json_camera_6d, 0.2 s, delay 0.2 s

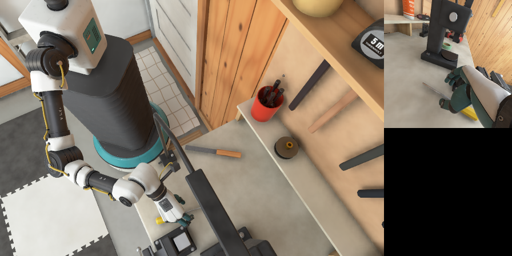R -22 295 903, 39 36 85, 42 75 -51, 44, tips 15 17 124, 24 76 125, 6 76 125, -10 40 66, -21 39 60. Camera 1000, 0 -39 -92
{"arm": {"position": [-0.022, 0.295, 0.903], "rotation": [0.822, -0.551, -0.142, 0.416, 0.752, -0.512], "gripper": 0.044, "thumb": [0.015, 0.017, 0.124], "index": [0.024, 0.076, 0.125], "middle": [0.006, 0.076, 0.125], "ring": [-0.010, 0.040, 0.066], "little": [-0.021, 0.039, 0.060]}}

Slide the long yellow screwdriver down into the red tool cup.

{"arm": {"position": [-0.094, 0.307, 0.884], "rotation": [0.914, -0.401, -0.054, 0.314, 0.787, -0.531], "gripper": 0.045, "thumb": [0.015, 0.016, 0.124], "index": [0.024, 0.076, 0.125], "middle": [0.006, 0.076, 0.125], "ring": [-0.010, 0.040, 0.066], "little": [-0.021, 0.039, 0.060]}}
